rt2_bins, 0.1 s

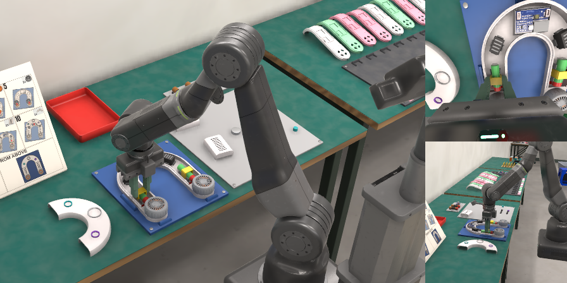R 465 160 34, 0 0 -100, -1 -100 0, 25. Base. Camera -643 893 1259, 59 -51 -62, -62 -78 6

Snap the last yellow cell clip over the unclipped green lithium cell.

0 128 128 126 128 128 128 220 128 128 128
